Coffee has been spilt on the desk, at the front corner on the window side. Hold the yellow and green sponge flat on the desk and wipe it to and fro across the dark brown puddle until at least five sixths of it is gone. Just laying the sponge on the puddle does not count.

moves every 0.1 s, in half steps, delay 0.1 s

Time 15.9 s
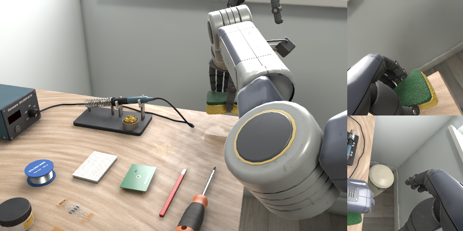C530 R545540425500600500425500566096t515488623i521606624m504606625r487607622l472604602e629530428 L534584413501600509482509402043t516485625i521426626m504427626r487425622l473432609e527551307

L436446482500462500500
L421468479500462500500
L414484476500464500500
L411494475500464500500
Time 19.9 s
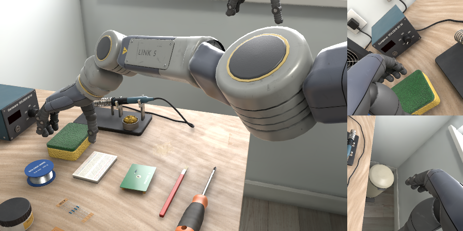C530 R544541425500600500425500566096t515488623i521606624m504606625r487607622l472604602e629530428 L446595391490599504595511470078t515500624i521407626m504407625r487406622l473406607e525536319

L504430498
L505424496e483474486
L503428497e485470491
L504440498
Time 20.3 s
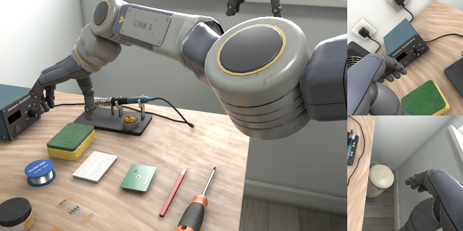C530 R545541425500600500425500566096t515488623i521606624m504606625r487607622l472604602e629530428 L446580391490599504595511470077t515499624i521407626m504407625r487406622l473406607e521533315

L504460498
L502482499
hold
L504498498
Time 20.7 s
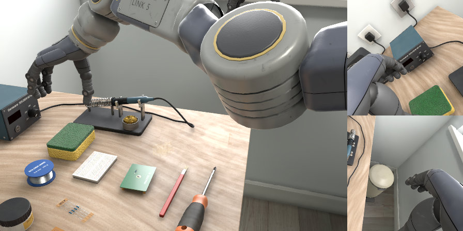C530 R545541425500600500425500566096t515488623i521606624m504606625r487607622l472604602e629530428 L446573391490599504595511470077t515499624i521407626m504407625r487406622l473406607e520530314

hold
hold
hold
hold
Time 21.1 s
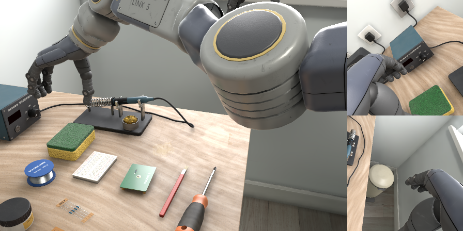C530 R544540425500600500425500566096t515488623i521606624m504606625r487607622l472604602e629530428 L446573391490599504595511470077t515499624i521407626m504407625r487406622l473406607e519530314

hold
hold
hold
hold
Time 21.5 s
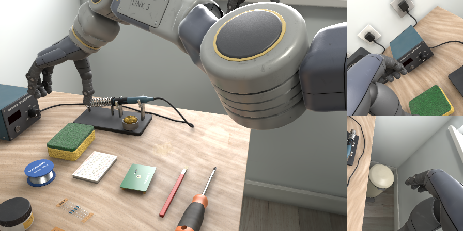C530 R544541425500600500425500566096t515488623i521606624m504606625r487607622l472604602e629530428 L446573391490599504595511470077t515499624i521407626m504407625r487406622l473406607e519530314

hold
hold
hold
hold
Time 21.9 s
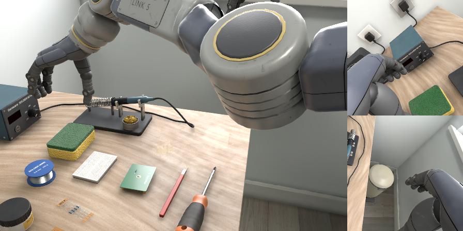C530 R544541425500600500425500566096t515488623i521606624m504606625r487607622l472604602e629530428 L446573391490599504595511470077t515499624i521407626m504407625r487406622l473406607e519530314

hold
hold
hold
hold
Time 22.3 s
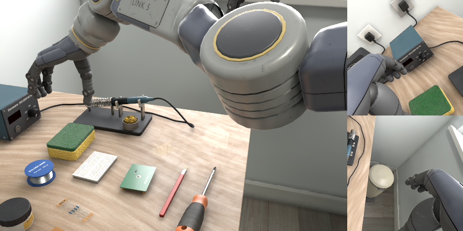C530 R544541425500600500425500566096t515488623i521606624m504606625r487607622l472604602e629530428 L446573391490599504595511470077t515499624i521407626m504407625r487406622l473406607e519530314

done
